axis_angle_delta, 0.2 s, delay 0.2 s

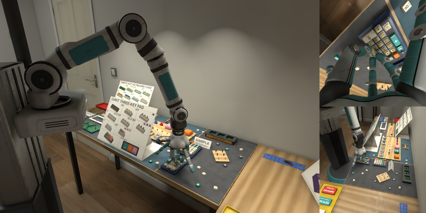R 568 -24 62, 0 0 -100, 85 53 0, 15, tips 0 -15 146, 110 -36 132, 9 12 147, -10 13 146, -108 -35 133. Base. Camera 255 -787 644, 26 90 -34, 96 -29 -2

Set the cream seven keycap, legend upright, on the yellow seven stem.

position: 0.0 5.0 -1.0; rotation: 0.49 0.10 -0.87 1.0; gripper: 1.4; thumb: 0.0 0.0 -0.1; index: 0.0 0.0 0.0; middle: -0.1 0.0 -0.1; ring: 0.0 0.0 0.1; little: -0.3 -0.1 -0.3
base: 0.0 0.0 0.0
